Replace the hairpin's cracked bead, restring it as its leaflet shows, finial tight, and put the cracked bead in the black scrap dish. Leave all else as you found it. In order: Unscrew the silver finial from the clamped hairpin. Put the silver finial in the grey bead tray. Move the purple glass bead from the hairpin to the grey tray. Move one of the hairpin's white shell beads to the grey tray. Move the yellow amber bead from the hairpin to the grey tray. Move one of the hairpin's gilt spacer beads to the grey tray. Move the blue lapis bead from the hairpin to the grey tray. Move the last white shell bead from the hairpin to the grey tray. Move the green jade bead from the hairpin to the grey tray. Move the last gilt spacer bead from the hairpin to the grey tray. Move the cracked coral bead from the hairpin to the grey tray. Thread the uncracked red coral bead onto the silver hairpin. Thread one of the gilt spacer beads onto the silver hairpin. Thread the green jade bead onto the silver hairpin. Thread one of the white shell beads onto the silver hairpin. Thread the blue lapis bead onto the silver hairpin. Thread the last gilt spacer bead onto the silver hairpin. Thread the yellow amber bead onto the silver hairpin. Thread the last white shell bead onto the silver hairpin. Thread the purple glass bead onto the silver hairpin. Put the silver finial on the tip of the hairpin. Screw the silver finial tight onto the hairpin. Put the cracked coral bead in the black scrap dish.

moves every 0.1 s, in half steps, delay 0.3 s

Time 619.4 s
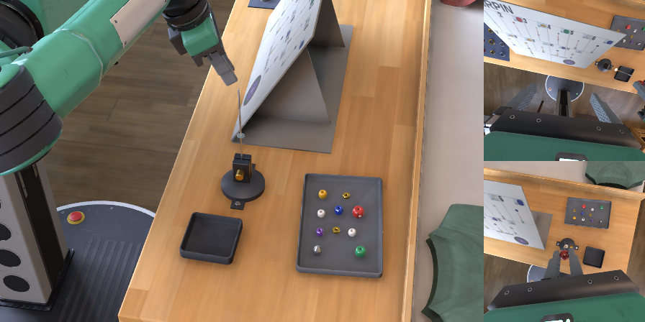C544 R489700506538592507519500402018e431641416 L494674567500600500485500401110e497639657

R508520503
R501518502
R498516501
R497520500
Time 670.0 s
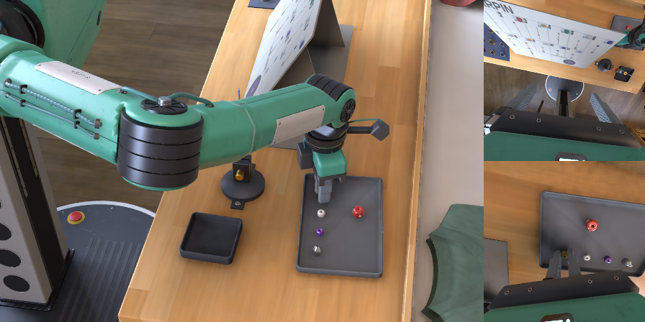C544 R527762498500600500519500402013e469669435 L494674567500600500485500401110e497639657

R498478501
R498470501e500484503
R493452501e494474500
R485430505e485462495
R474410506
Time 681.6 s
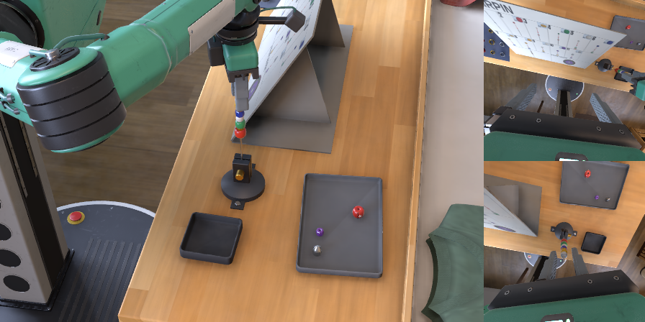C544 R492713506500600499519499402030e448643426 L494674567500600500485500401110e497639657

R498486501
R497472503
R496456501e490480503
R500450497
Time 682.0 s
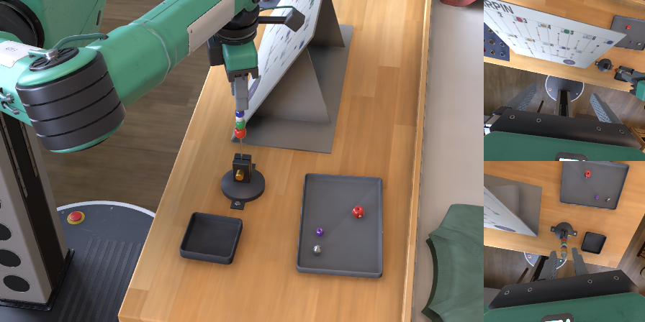C544 R492712506500600500519500402030e448642426 L494674567500600500485500401110e497639657

R517452486
R532468470
R549504453
R558540445
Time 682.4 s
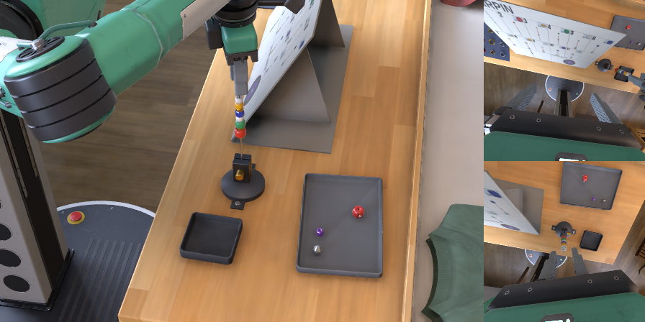C544 R494702505500600499519499402030e445639426 L494674567500600500485500401110e497639657

R555566448e514538488
R548578454e515538490
R544584460e518542493
R543586461e520544496
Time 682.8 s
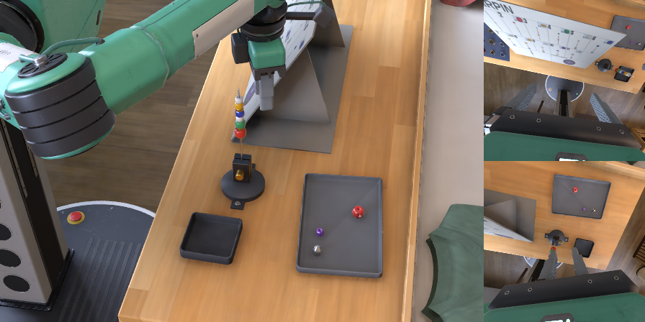C544 R505709494500600500519500402030e446645423 L494674567500600500485500401110e497639657

R544586459e521542497
R544584459e523542499
R541584459e523542502
R538584462
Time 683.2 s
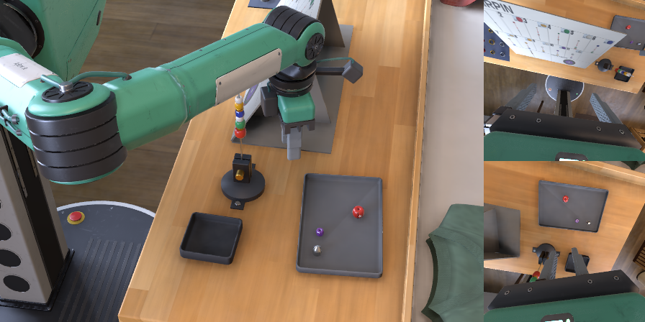C544 R515727485500600500519500402030e450654421 L494674567500600500485500401110e497639657

R529578472
R520572483
R508554494
R502536499
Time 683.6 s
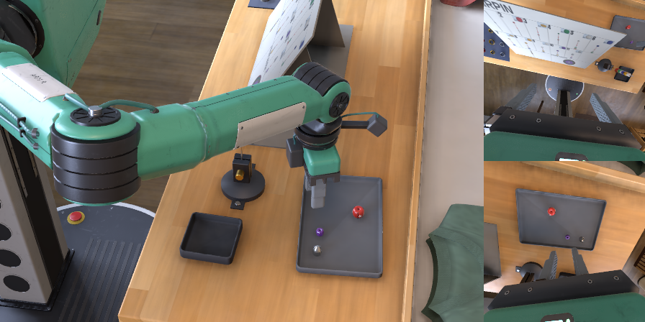C544 R524746477500600500519500402030e454663422 L494674567500600500485500401110e497639658

R498516501
hold
hold
hold
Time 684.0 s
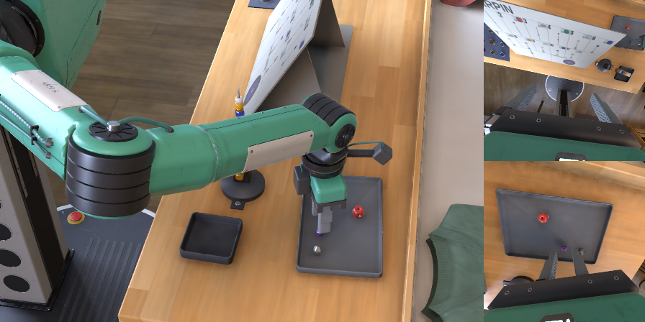C544 R525755476500600500519500402030e456667422 L494674567500600500485500401110e497639657

R498506501
R498518501
R497524503
R497524503
R498520501e508504506
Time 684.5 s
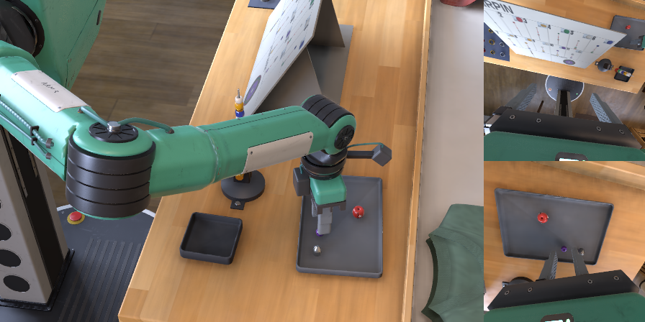C544 R525756476500600500519500402030e456668422 L494674567500600500485500401110e497639657

R498514501
R498504501
hold
R498498501500500500479
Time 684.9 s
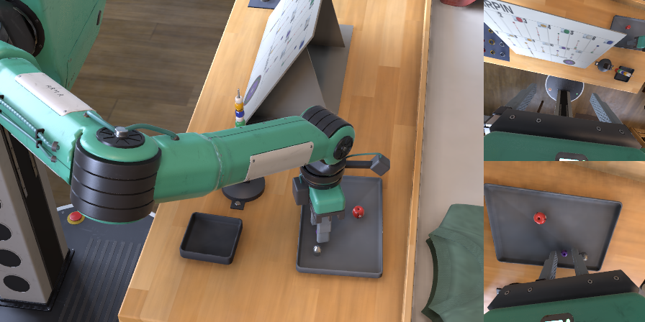C544 R525761476500600500519500402030e457669423 L494674567500600500485500401110e497640657

hold
hold
hold
hold
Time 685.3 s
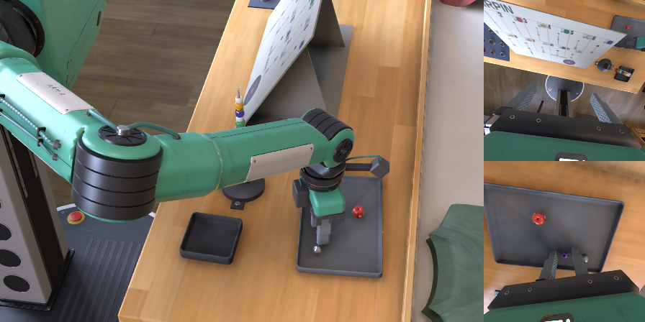C544 R525762477500600500519500402014e457669423 L494674567500600500485500401110e496639657

R497498500500500500496
hold
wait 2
R498490501
R498482501
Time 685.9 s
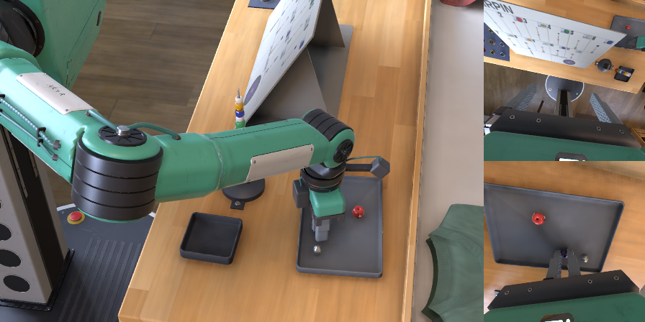C544 R525762476500600500519500402012e457669423 L494674567500600500485500401110e496639657

R497474503
R497464503
R492446506
R482428513
R470414523
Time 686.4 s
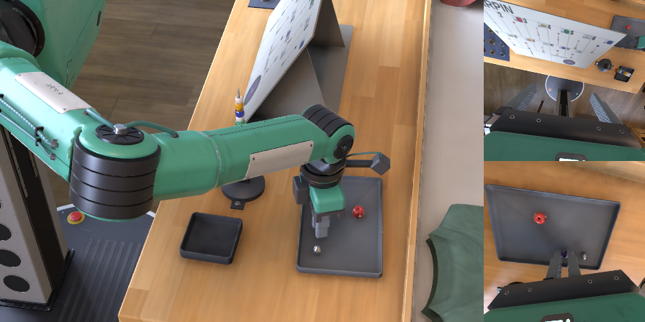C544 R525758477500600500519500402012e456667422 L494674567500600500485500401110e496639657

R458410531e479454497
R455408533
R453408535
R453410535
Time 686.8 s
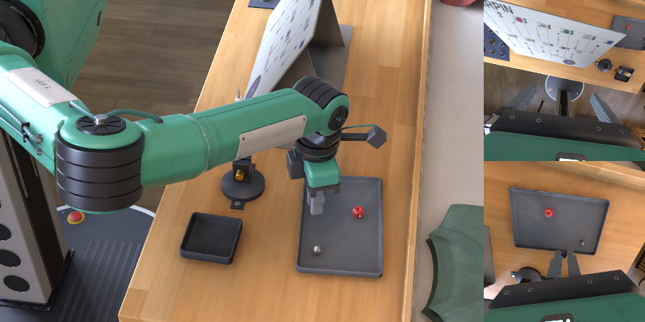C544 R520742480500600500519500402012e451659421 L494674567500600500485500401110e497639657

R453410535
R455408536
R453408537e484456509
R450414543e488454513
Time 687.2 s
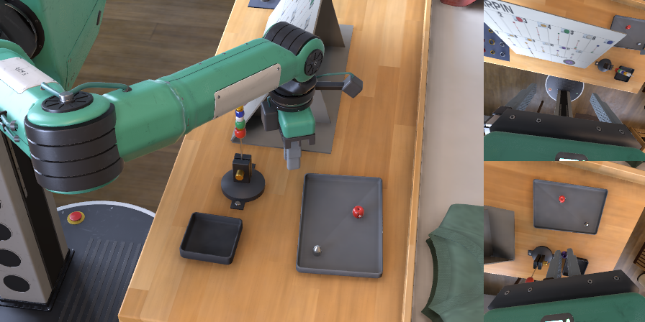C544 R511723487501600500519500402012e446651420 L494674567500600500485500401110e497639657

R449424551e493458516
R449448560e505466522
R452472564e512472524
R467494547e514484520
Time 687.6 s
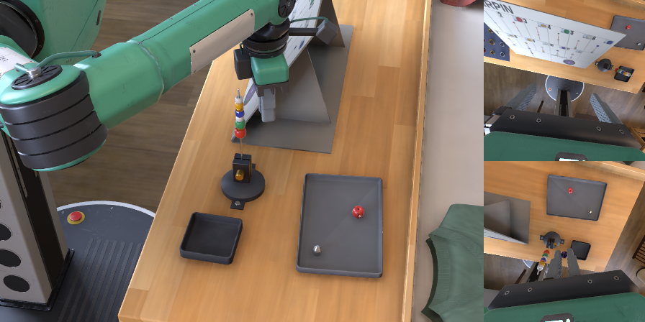C544 R501704495500600500519500402012e443642422 L494674567500600500485500401110e497639657

R482508526e511496509
R491508511
hold
hold
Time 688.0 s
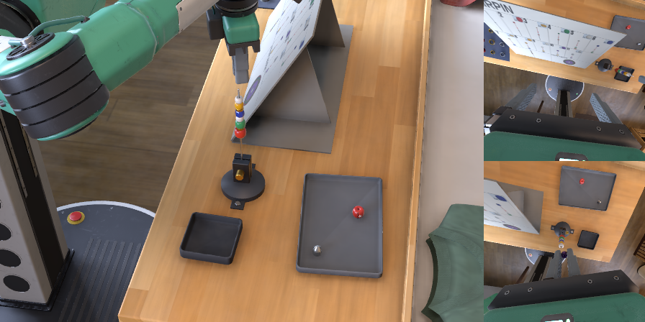C544 R492700505500600499519499402012e445637426 L494674568500600500485500401110e497639657

hold
R500512500
R500524500
R500524500
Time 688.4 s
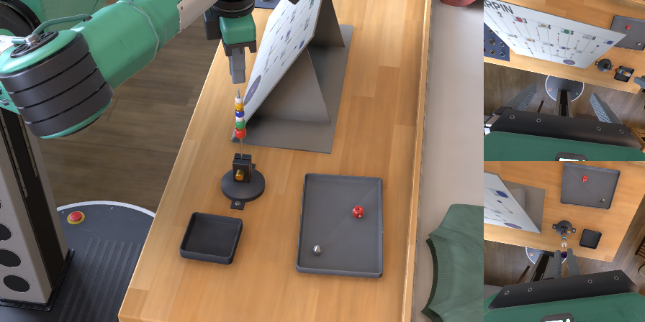C544 R492701506500600500519500402012e445637426 L494674567500600500485500401110e497639657

R498518501
R498516501
R498516501
R498518501
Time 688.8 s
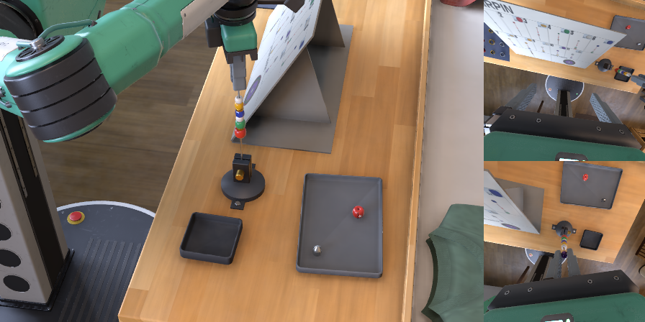C544 R492705506500600500519500402012e446639426 L494674567500600500485500401110e497639657

R498520501500500500518
R498512501
hold
hold
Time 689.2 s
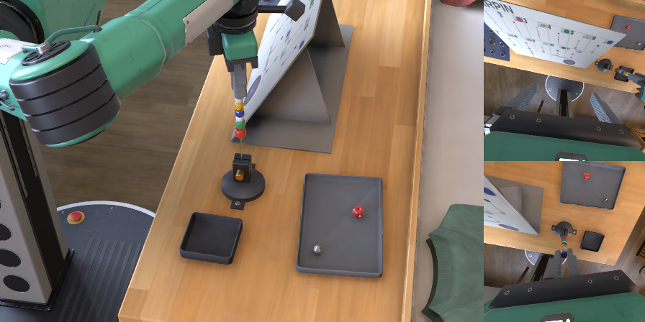C544 R492709506500600500519500402014e447641426 L494674567500600500485500401110e497639657

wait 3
R498490501
R497480500
R497468500
R500460497
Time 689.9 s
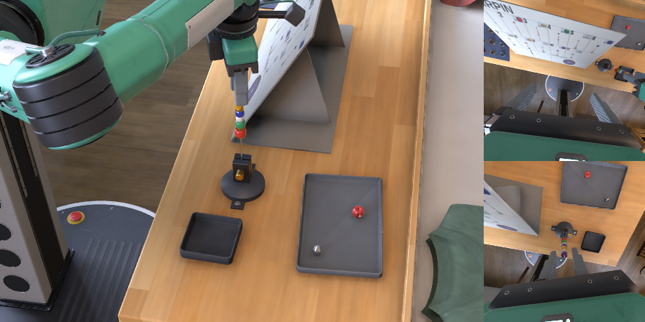C544 R492710506500600500519500402030e447641426 L494674567500600500485500401110e497639657

R513460481e486490496
R528470463e485500489
R544502441e489520481
R552536429e495536475
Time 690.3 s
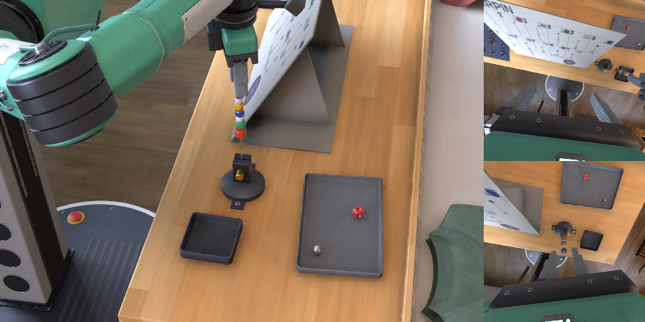C544 R493703505500600500519500402030e445639425 L494674567500600500485500401110e497639657

R551564430e502544477
R546578440e506544482
R541584444e508546485
R540584445e510546487
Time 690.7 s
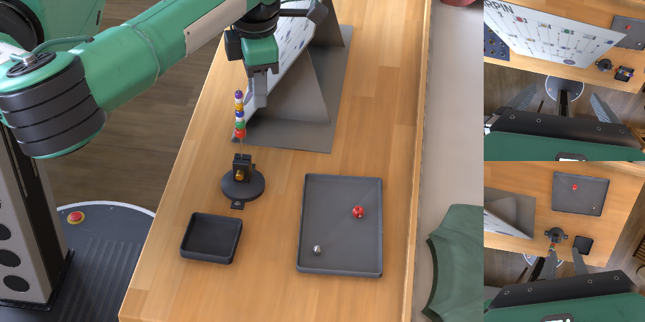C544 R503706492499600500519500402030e443645421 L494674567500600500485500401110e497639657

R540584445e511540491
R541586446
R541586446
R538584449
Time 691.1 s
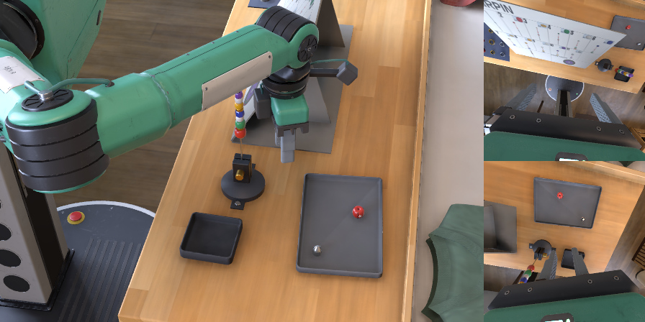C544 R512724480499600500519500402030e445655418 L494674567500600500485500401110e497639658

R529580460
R519576473
R509558489
R502538499
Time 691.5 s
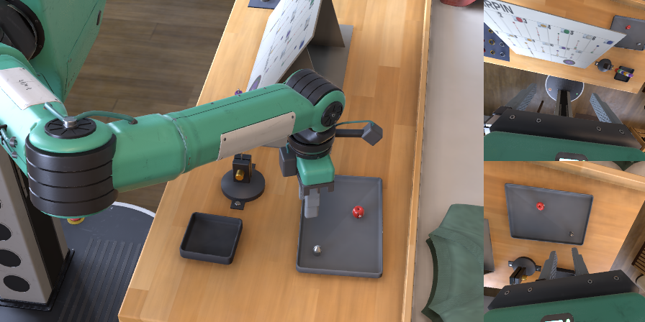C544 R521743469499600500519500402030e448664417 L494674567500600500485500401110e497639657

R498518501
Re507496505
hold
hold
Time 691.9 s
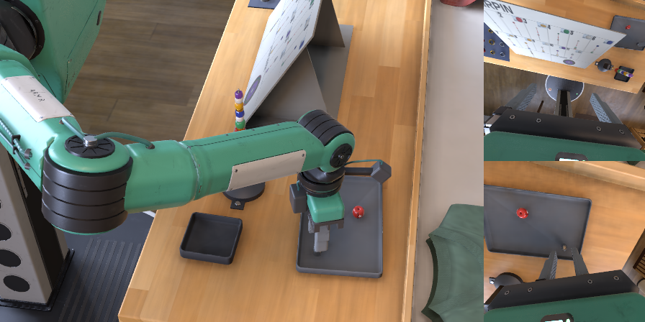C544 R523755466499600500519500402030e450668417 L494674567500600500485500401110e497639657

R498508501
R498518501
R498524504
R498524504
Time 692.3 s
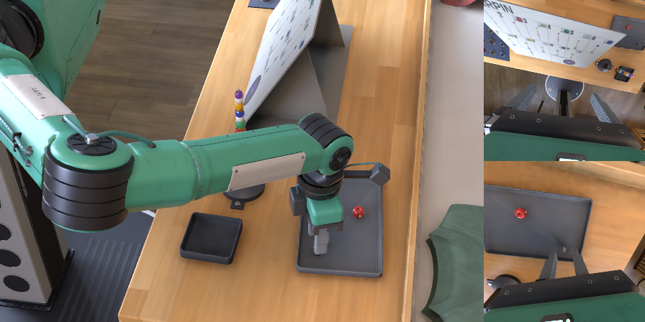C544 R523755466500600500519500402030e450667418 L494674567500600500485500401110e497639658

R497520503
R498512501
R498504501
R498500501
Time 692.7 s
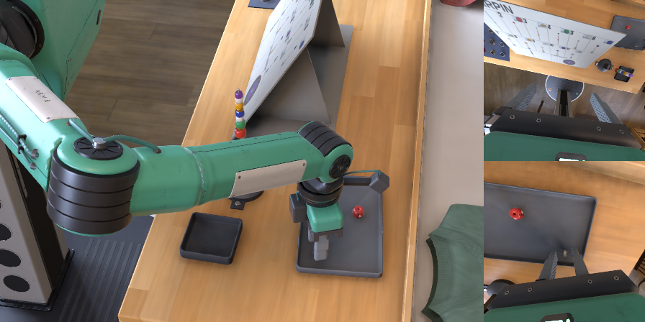C544 R523760466500600500519500402030e451670418 L494674567500600500485500401110e497639658

R498498501499500498470
hold
hold
hold
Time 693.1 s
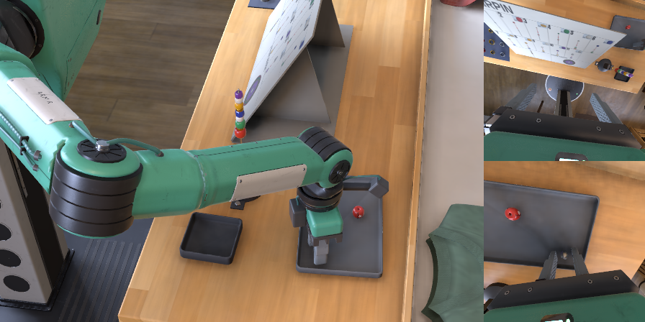C544 R523762466500600500519500402030e451670418 L494674567500600500485500401110e497639658

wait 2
R497492503
R497484503
R498474501
R498464501
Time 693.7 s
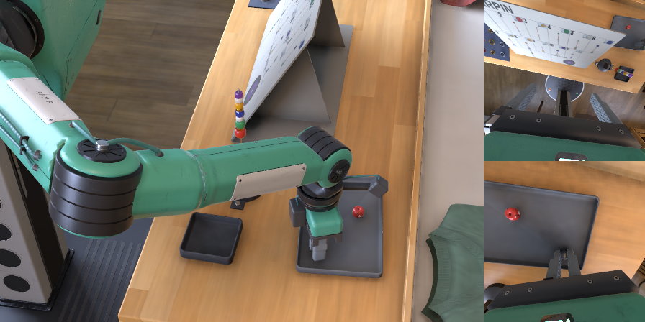C544 R523762466500600500519500402013e451670418 L494674567500600500485500401110e497639658

R492448506500498500500
R488438513500494500500
R483438523500482500500
R476442531500472503500e495472504
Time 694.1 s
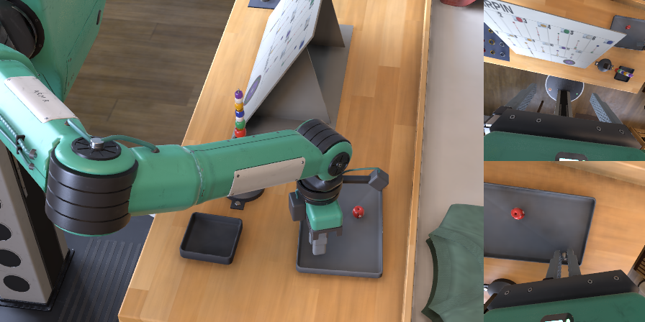C544 R523756467500600500519500402013e449667417 L494674567500600500485500401110e497639658

R470436539500464503500
R465430546500462500500
R464426547500462500500
R464426547500462500500
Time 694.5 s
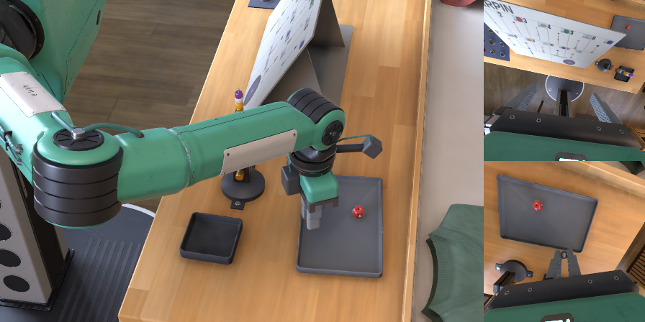C544 R519743471500600500534500406013e447661417 L494674567500600500485500401110e497639657

R464426547500462500500
R464426547498462501500e499466511
R464426547500462503500e502464514
R463426550501460502500e502468514
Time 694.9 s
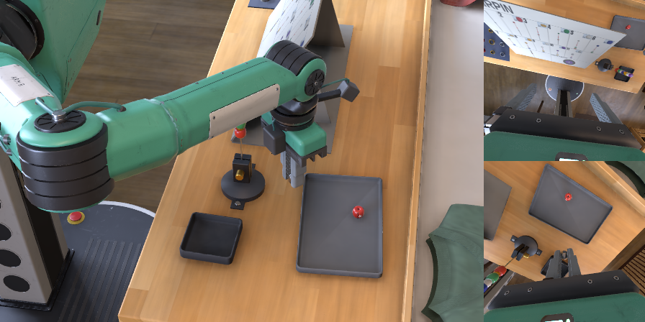C544 R512727481501600500559499419013e445656417 L494674567500600500485500401110e497639657

R462426548500460500500e502470514
R464428547500462500500e503470516
R465432543500464500500e506472516
R467442541500464500500e507478515
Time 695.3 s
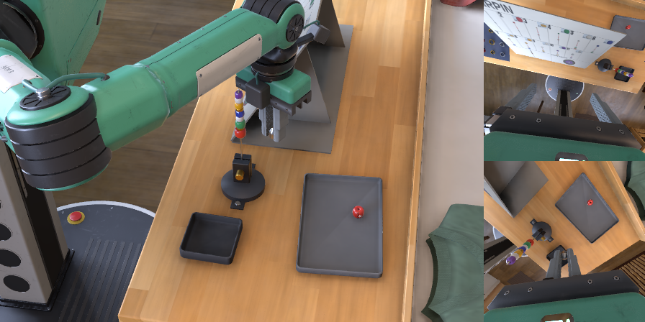C544 R504712491500600500580500440013e444648420 L494674567500600500485500401110e497639657

R467464544500468500500e511482517
R464488547500472503500e516488518
R472508537500480503500
R484518521500490500500
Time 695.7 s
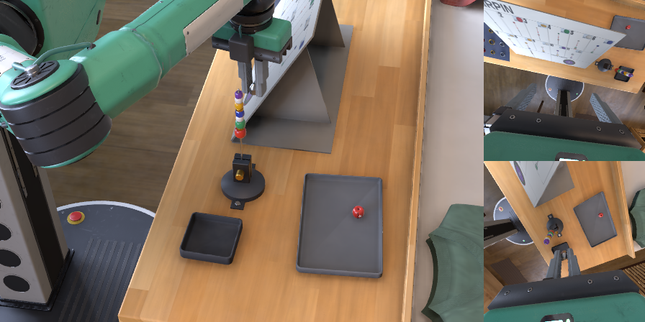C544 R497699500501600500593499464013e445643423 L494674567500600500485500401110e497639657

R491514508502496499500
hold
hold
hold
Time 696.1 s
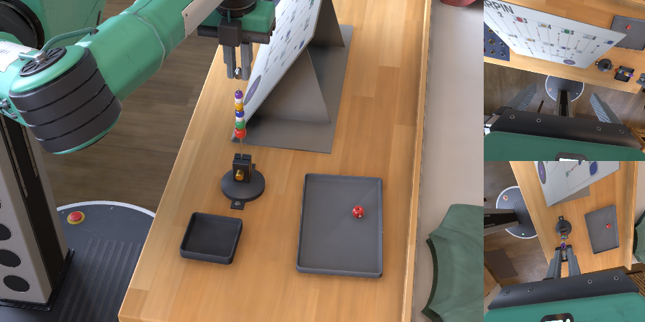C544 R492701506500600499597500476013e447643425 L494674567500600500485500401110e497639657

R500512503
R500526503
R498524501
R497516500
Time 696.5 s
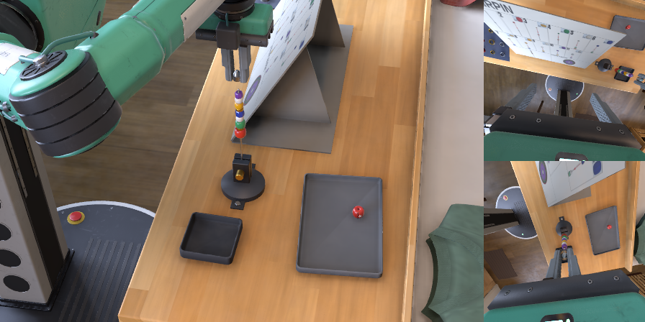C544 R492701506500600500597500476013e447643424 L494674567500600500485500401110e497639657

R497512500
R498508501500506500500
R498504501500542500500
R498502501500582500500e497478508
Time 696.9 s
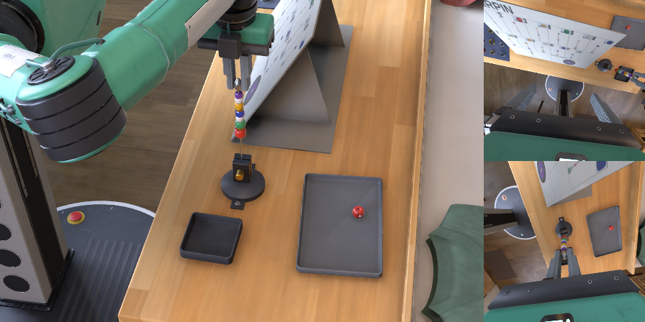C544 R492706506500600500597500476013e448645424 L494674567500600500485500401110e497639657

R498502501500602500500
R498502501500606500500
R498502501500606500500e494476508
R498502501501606502500
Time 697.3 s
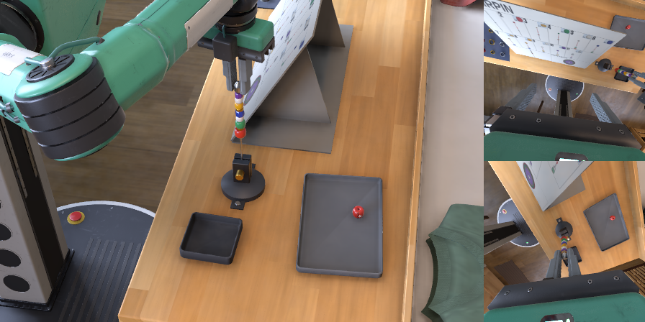C544 R492707506500600500580500440013e447642425 L494674567500600500485500401110e497639657

R498502501503606500500e492472512
R497502500502606499500
R497502500500604500500
R497502500501604502500e493472516
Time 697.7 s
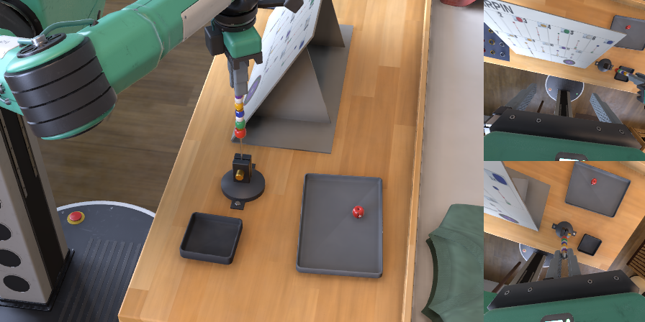C544 R492707506500600500515500401013e445636427 L494674567500600500485500401110e497639657

R498502501501606502500
R498502501500606500500
R498502501500606500500e491468521
R498502501500604500500
